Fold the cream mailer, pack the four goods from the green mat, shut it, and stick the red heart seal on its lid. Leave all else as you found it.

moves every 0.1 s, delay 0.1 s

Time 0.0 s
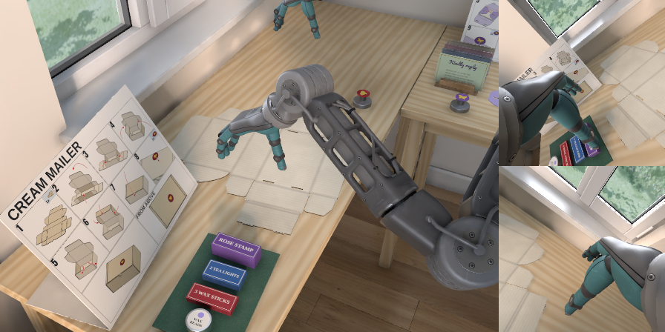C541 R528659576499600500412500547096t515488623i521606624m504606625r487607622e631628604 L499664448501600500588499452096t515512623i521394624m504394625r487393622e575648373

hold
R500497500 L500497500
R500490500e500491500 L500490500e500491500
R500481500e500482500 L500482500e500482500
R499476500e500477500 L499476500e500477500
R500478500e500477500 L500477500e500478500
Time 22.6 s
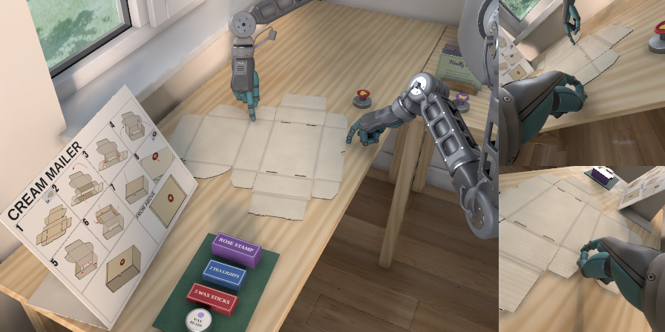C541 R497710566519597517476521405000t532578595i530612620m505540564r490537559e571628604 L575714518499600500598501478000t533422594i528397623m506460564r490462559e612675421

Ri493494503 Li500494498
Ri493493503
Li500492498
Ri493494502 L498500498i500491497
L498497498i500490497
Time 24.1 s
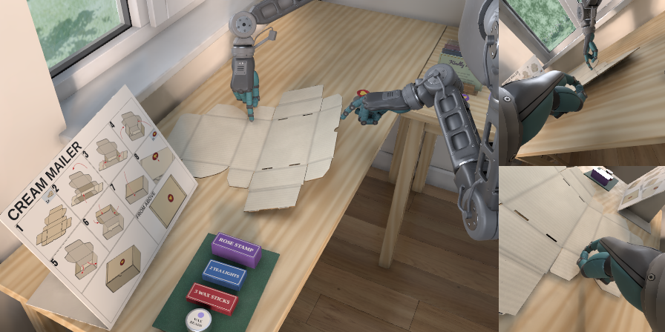C541 R497710566518597516476521405000t532578595i523611621m505540564r490537559e571628604 L566695519468594507592533479000t533422594i528391622m506460564r490462559e608676420

Ri499492503 L456457510i504486493e477503523
L452460511499500499500i501498499e475502528
Ri499492503 L451465511499500497500i498508504e473500530
Ri502491503 L449471511i498510505e471498530
L447480512500500498500i498508503e470496527
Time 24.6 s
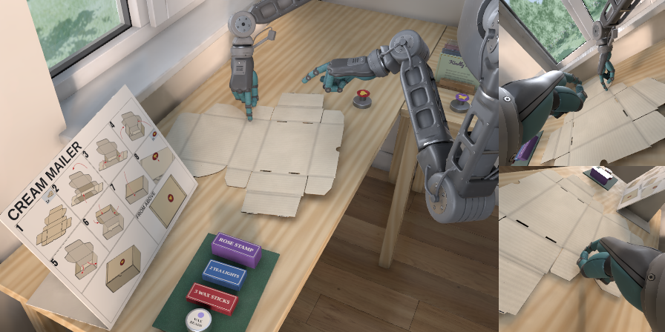C541 R496710566518597517475521405000t532578595i525610621m505540564r490537559e571628604 L541675525467594506592533480000t533422594i530386620m506460564r490462559e594676434

Ri501492503 L446488512499500498500e470494524
Ri501491503 L449496511500500498500e473493519
Ri502492503 L454502510
R508512501i502492502 L471504506
Ri502492502
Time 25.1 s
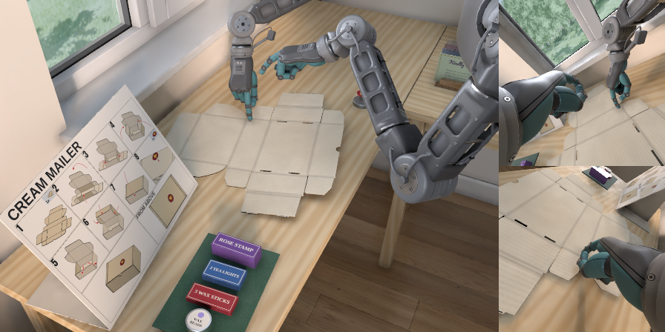C541 R496710566518597517475521406000t532578595i527610622m505540564r490537559e571628604 L516673530470595506593531480000t533422594i529390621m506460564r490462559e583673443

Ri502492502 L520499495500500500500
Ri502491503 L545496489499500499500
Ri502491503 L561499486499500497500e526508487
L564504485499500496500e528507485
L564512485499500496500e531506481
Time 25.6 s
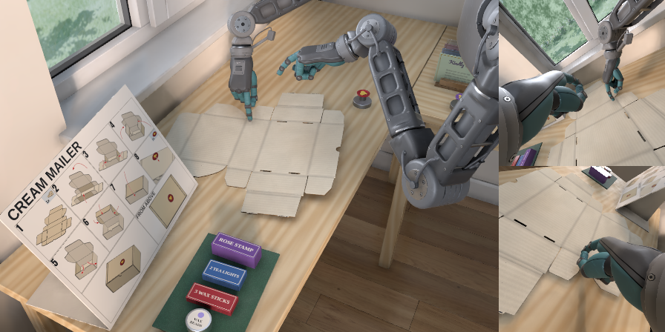C541 R496710566518597517474521406000t532578595i528610621m505540564r490537559e571628604 L536672526473596506594528479000t533422594i529390621m506460564r490462559e591676439

L563520485499500496500e532504478
Ri502491503 L560525486499500496500e531502475
L556528487499500497500e529500475
Ri503490503 L551530488e525498475
L545531490500500500500e520497476
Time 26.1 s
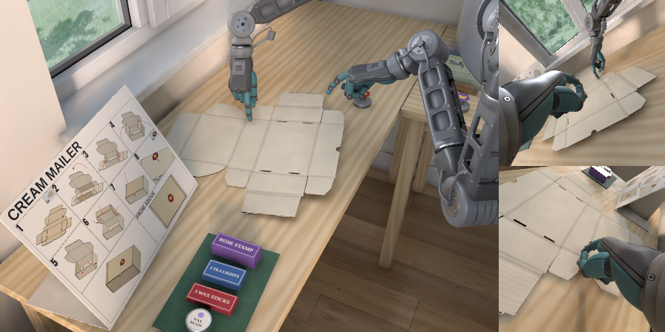C541 R496710566518597517474521406000t532578595i528610621m505540564r490537559e571628604 L563683520477597505595523479000t533422594i529390621m506460564r490462559e604677429

L530523493500500501500
hold
hold
hold
hold
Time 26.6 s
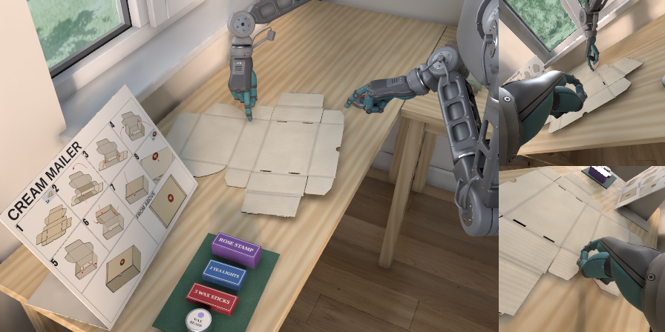C541 R496710566518597517474521406000t532578595i529610621m505540564r490537559e571628604 L572690517476597505595525479000t533422594i529390621m506460564r490462559e610676422

hold
L504501499
L505501499
L505501499
L504501499
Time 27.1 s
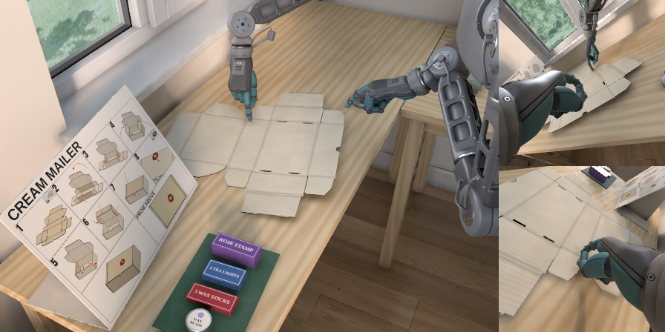C541 R496710566518597517474521406000t532578595i529610621m505540564r490537559e571628604 L572690517476597505595524479000t533422594i529390621m506460564r490462559e610676422

hold
hold
L509525497500501501500
L514550494
L515561491500501501500e501496480
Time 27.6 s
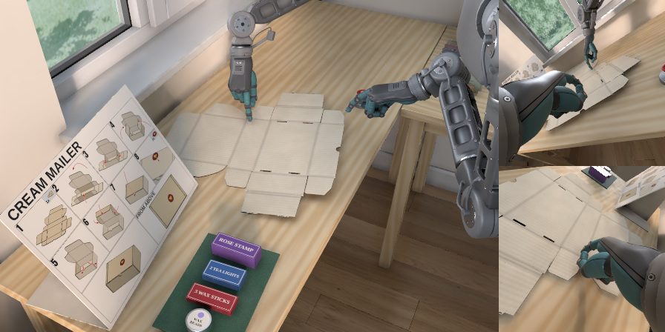C541 R495710566518597517474522406000t532578595i529610621m505540564r490537559e571628604 L575700516475597505594526478000t533422594i529390621m506460564r490462559e611675418

Ri503491503 L512554494e498497487
L502539498501501501500
L494524501
L487512503500500502500
L486503503500500502500
